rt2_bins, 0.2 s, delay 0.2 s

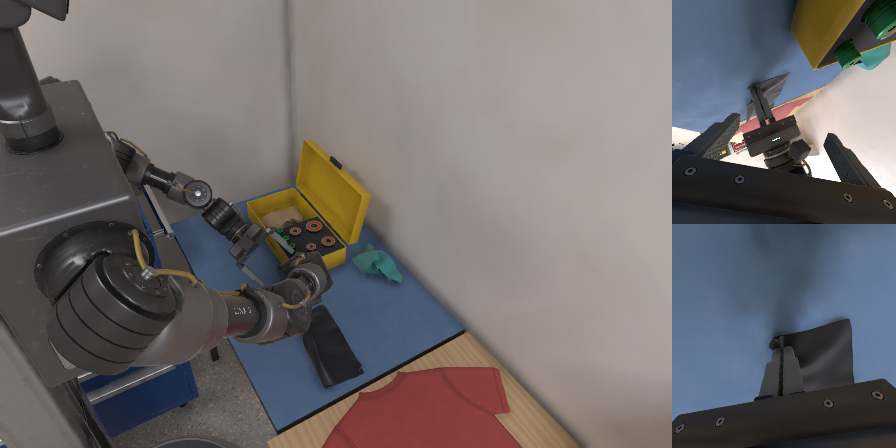R 467 78 14, 7 8 -99, 100 -3 6, 2. L 457 197 121, 40 -80 -45, 79 5 61, 108. Base. Camera 88 -672 1072, 41 64 -65, 85 -52 3

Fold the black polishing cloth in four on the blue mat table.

0 129 127 142 136 134 123 255 128 128 128 128 128 128 4 128 128 128
